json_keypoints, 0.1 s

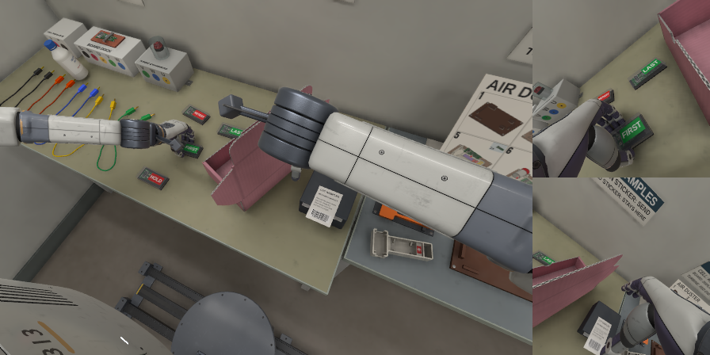R 505 -125 304, 0 0 -100, 100 0 0, 96, tips 15 -12 123, 21 106 124, 4 106 125, -13 107 122, -28 104 102. L 545 301 15, 0 0 -100, -100 -7 0, 44, tips 15 -16 124, 21 -74 126, 4 -75 125, -12 -73 122, -28 -66 109. Base. Camera 229 -204 734, 39 26 -88, 43 -90 -7
{"right": {"points": [505.4, -125.3, 424.2, 447.4, -125.3, 304.2, 563.4, -125.3, 304.3], "thumb": [14.9, -12.0, 123.1], "index": [21.1, 105.6, 124.2], "middle": [3.9, 106.3, 125.3], "ring": [-12.5, 106.7, 121.6], "little": [-28.1, 104.4, 102.2]}, "left": {"points": [545.3, 301.1, 135.4, 513.5, 299.2, 15.3, 577.2, 303.6, 15.4], "thumb": [15.0, -15.7, 124.2], "index": [20.6, -74.2, 125.6], "middle": [4.2, -74.9, 125.1], "ring": [-12.3, -73.4, 121.7], "little": [-27.7, -66.5, 109.3]}, "base": [0.0, 0.0, 0.000]}

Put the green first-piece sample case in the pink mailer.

{"left": {"points": [545.3, 301.1, 144.5, 521.0, 299.7, 24.4, 569.7, 303.1, 24.5], "thumb": [15.4, -21.7, 123.7], "index": [20.6, -72.2, 125.2], "middle": [4.2, -73.0, 125.2], "ring": [-12.3, -72.4, 121.7], "little": [-27.7, -70.5, 109.3]}, "base": [0.0, -0.2, 0.000]}
